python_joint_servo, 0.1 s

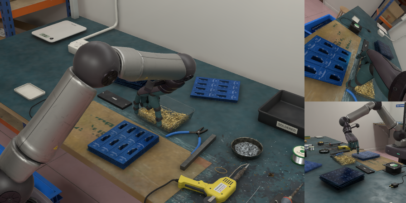R joints 28 41 29 77 19 71 -97, 562 27 63, -7 0 -100, 5 100 0, 61, tips 15 -5 124, 15 98 125, 7 44 74, -10 41 66, -21 40 59. Torso joints 475. Base. Camera -263 -746 821, 63 57 -53, 67 -74 -1
arm.servo_j([0.486, 0.708, 0.513, 1.352, 0.336, 1.241, -1.688])
arm.gripper.move(0.061)
arm.move_thumb(0.015, -0.005, 0.124)
arm.move_index(0.015, 0.098, 0.125)
arm.move_middle(0.007, 0.044, 0.074)
arm.move_ring(-0.010, 0.041, 0.066)
arm.move_little(-0.021, 0.040, 0.059)
torso.move(0.475)
base.move(0.000, 0.000, 0.000)

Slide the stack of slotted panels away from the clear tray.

arm.servo_j([0.477, 0.748, 0.520, 1.304, 0.315, 1.304, -1.720])
arm.move_middle(0.007, 0.044, 0.073)
